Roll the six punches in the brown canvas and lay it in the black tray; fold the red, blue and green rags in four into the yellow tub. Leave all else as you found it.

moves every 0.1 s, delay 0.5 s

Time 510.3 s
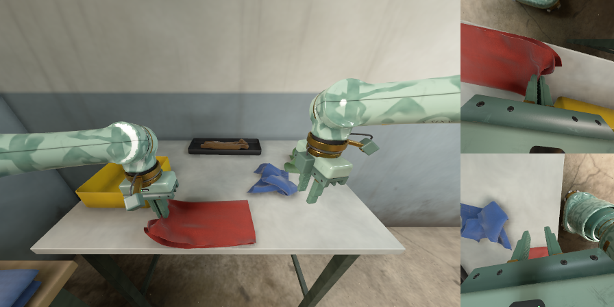C532 R547574317500600500518500402030e604506273 L455591315507600500400507499003e389530279 E500532

R516496507500502500500e509507497 L514481500500500506500
R518496508500502500500e511510497 L517481501500500507500
R519496508500503500500e509508497 L520483501500501506500
R519496509500503500500e508507497 L522486501500500506500
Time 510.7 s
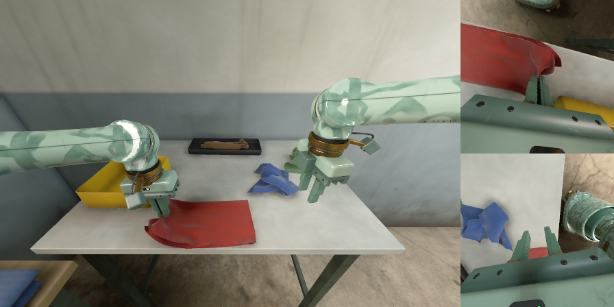C532 R548574317500600500517500401030e605507273 L456589315506600500400506500003e390529280 E500532

R519496508500502499500e507504496 L523489501500500506500
R520496508500502499500 L525491501500500506500
R519495509500503500500 L525493501501500506500
R519495509501503500500 L525495500501500506500
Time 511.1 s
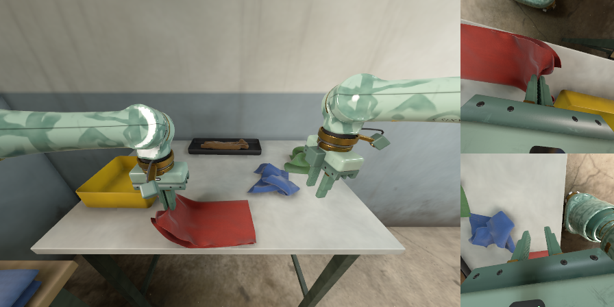C532 R554572320500600500514500401030e608509272 L462582315498600500400498500003e398522284 E500532

R519496508501503500500 L525499500500500507500
R519496508 L525502501500500507500
R519496508500502499500 L525505501501500506500
R519495509500503499500 L524507501501501506500
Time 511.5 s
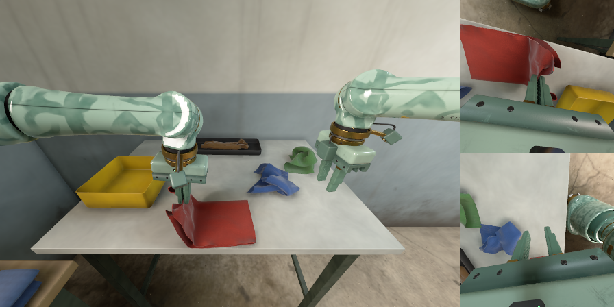C532 R563571324500600500511500401030e611512270 L472578316489599499401489500003e412515288 E500532

R518495508500503500500 L523509501500501506500
R518496508500503500500 L522511500500500506500
R519496508 L521514500501500506500
R519496509500502500500 L519517501501500506500
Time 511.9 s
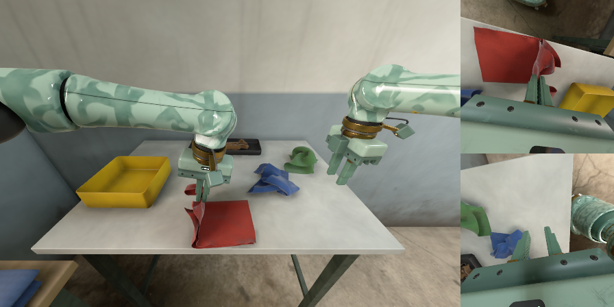C532 R571569328500600500507500400030e613513269 L483577317479598499402479500003e428512291 E500532

R518497510 L518519501500500506500
R517499510 L516520501500500505500
R516499510 L513520500501500504500
R514499508 L510517500501500504500e515520502
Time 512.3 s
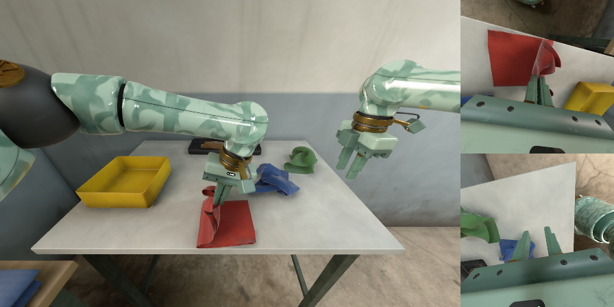C532 R579567332500600500503500400030e614514268 L493581317470595500405470500003e443513293 E500532

R509499506 L507512500e510520504
R506499504 L505508500500501502500e506512501
L502504500e502506500
hold
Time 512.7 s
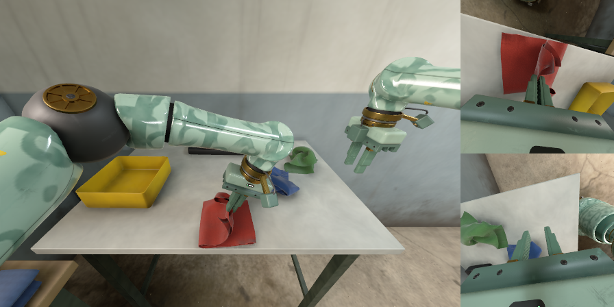C532 R587567336499600500501500400030e614515269 L501589318462592499408462500003e457519293 E500532

R500499499
hold
hold
hold
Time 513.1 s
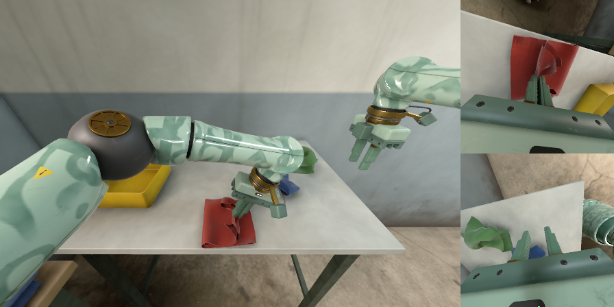C532 R592566339500600500501500400030e614516270 L504595318458591500409458500003e462526293 E500532

L499499499500500500510
L499499499500500499503
L499499500500499499493
L499499500500500499493
L499499499500500499506
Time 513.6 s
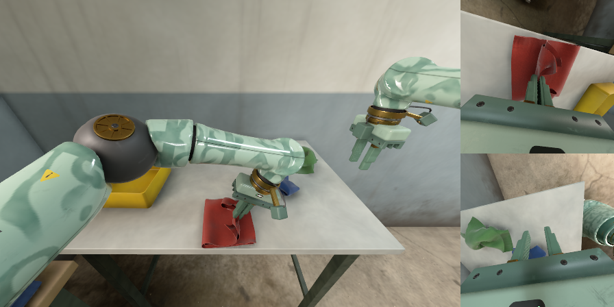C532 R592566339500600500501500400030e614516270 L505596318457591500409457500003e462527294 E500532

hold
L499499500500500499504
hold
hold
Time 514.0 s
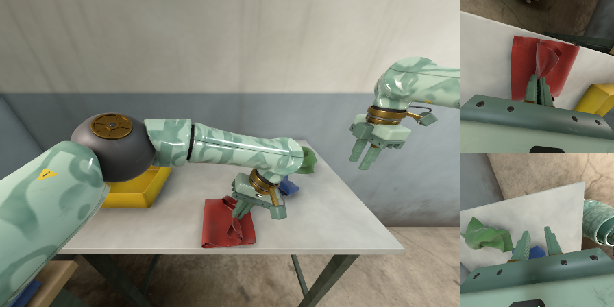C532 R592566339500600500501500400030e614516270 L504596318458591500409458500004e462526294 E500532

L499500499500500499500
L499499499500500499505
L499499499
L499499499500500499503
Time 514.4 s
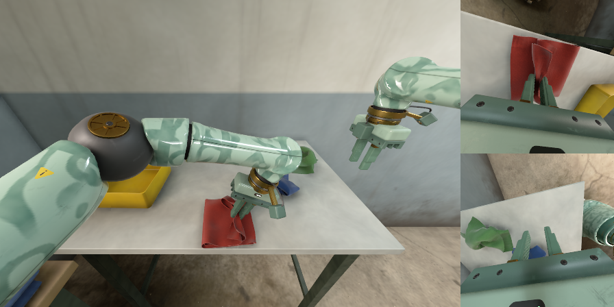C532 R592566339500600500501500400030e614516270 L504595318460591500409460500012e460526294 E500532

hold
L499499500500499499503
hold
L499500499500500499500
